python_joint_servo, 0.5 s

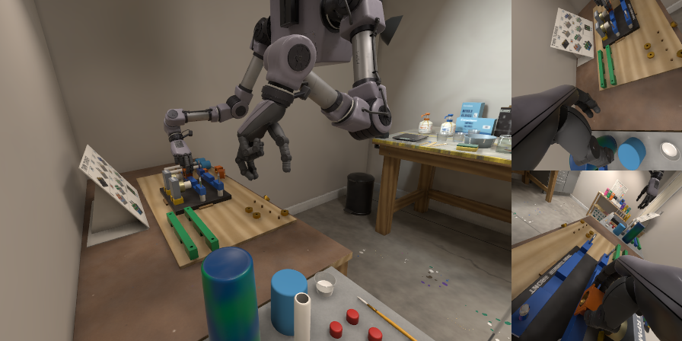R joints 14 22 76 59 -94 -94, 436 -337 121, 0 0 -100, 0 100 0, 37, tips 14 20 124, 23 74 125, 5 71 125, -12 43 56, -28 40 51. L joints 9 20 119 31 -103 -49, 450 343 298, 4 38 -93, -52 80 30, 65, tips 15 -7 125, 24 -86 125, 5 -87 125, -11 -40 66, -27 -37 60. Torso joints 796. Base. Camera 728 750 466, -49 -81 -32, -85 53 -5
right.servo_j([0.247, 0.387, 1.322, 1.021, -1.634, -1.636])
right.gripper.move(0.037)
right.move_thumb(0.014, 0.020, 0.124)
right.move_index(0.023, 0.074, 0.125)
right.move_middle(0.005, 0.071, 0.125)
right.move_ring(-0.012, 0.043, 0.056)
right.move_little(-0.028, 0.040, 0.051)
left.servo_j([0.149, 0.353, 2.071, 0.541, -1.795, -0.858])
left.gripper.move(0.065)
left.move_thumb(0.015, -0.007, 0.125)
left.move_index(0.024, -0.086, 0.125)
left.move_middle(0.005, -0.087, 0.125)
left.move_ring(-0.011, -0.040, 0.066)
left.move_little(-0.027, -0.037, 0.060)
torso.move(0.796)
base.move(0.000, 0.000, 0.000)

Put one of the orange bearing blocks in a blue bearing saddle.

right.servo_j([0.228, 0.386, 1.316, 1.022, -1.593, -1.676])
right.gripper.move(0.023)
right.move_thumb(0.015, 0.025, 0.124)
right.move_index(0.023, 0.071, 0.125)
right.move_middle(0.005, 0.069, 0.125)
right.move_ring(-0.012, 0.042, 0.056)
right.move_little(-0.027, 0.039, 0.051)
left.move_thumb(0.015, -0.007, 0.124)
left.move_index(0.024, -0.086, 0.126)
left.move_middle(0.005, -0.088, 0.125)
left.move_ring(-0.011, -0.040, 0.065)
